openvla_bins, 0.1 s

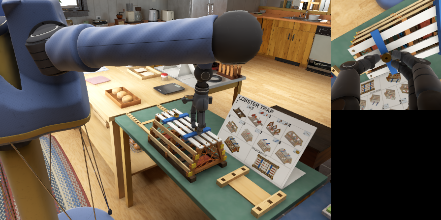R 150 79 1161, -2 88 48, -9 -48 87, 29, tips 0 -27 176, 15 25 178, -15 25 178. Camera 1575, 1 -89 -45

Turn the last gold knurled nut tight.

128 128 128 128 96 112 50 128 128 128 128 128 128 128 128 128
